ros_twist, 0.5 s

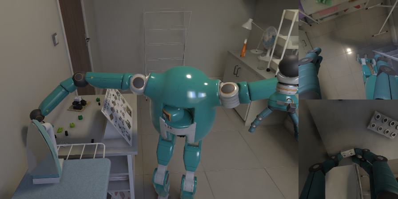R 349 -734 771, 2 -6 -100, -19 98 -6, 23, tips 0 -21 145, 12 22 147, -12 16 146. L 359 379 1152, 22 0 -98, 0 -100 0, 126, tips 0 75 145, 12 -74 147, -12 -74 147. Base. Camera 1042 127 1618, -83 -26 -49, -29 96 -1

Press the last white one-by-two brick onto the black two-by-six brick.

right_twist: {linear: {x: -0.016, y: 0.005, z: 0.060}, angular: {x: 0.00, y: 0.00, z: 0.00}}
right_gripper: {position: 0.001}
right_thumb: {thumb_x: 0.000, thumb_y: 0.013, thumb_z: -0.005}
right_index: {index_x: 0.000, index_y: -0.017, index_z: -0.006}
right_middle: {middle_x: 0.000, middle_y: -0.012, middle_z: -0.005}
left_twist: {linear: {x: 0.000, y: 0.000, z: 0.000}, angular: {x: 0.00, y: 0.00, z: 0.00}}
left_gripper: {position: 0.126}
left_thumb: {thumb_x: 0.000, thumb_y: 0.000, thumb_z: 0.000}
left_index: {index_x: 0.000, index_y: 0.000, index_z: 0.000}
left_middle: {middle_x: 0.000, middle_y: 0.000, middle_z: 0.000}
cmd_vel: {linear: {x: 0.000, y: 0.000}, angular: {z: 0.000}}
